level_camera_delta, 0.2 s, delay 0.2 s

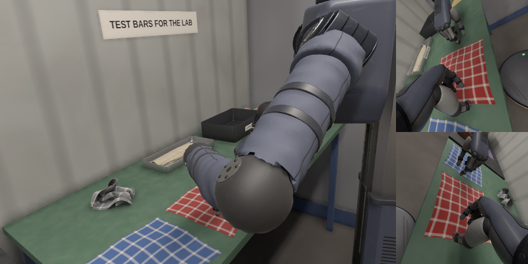R 140 456 881, 0 100 0, -83 0 -56, 20, tips 15 23 124, 15 71 125, 6 43 74, -10 40 66, -21 39 59. L 19 455 703, -1 100 0, -26 0 -97, 20, tips 15 -23 124, 15 -71 126, 6 -44 74, -10 -40 66, -22 -39 60. Base. Camera 530, -3 31 95, 100 9 0

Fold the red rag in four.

R530520474500487500500t500500500i500500500m499500500r499500500l500500499 L532520491499517499500t500500500i500500500m499500500r500500500l500499499 B500500500
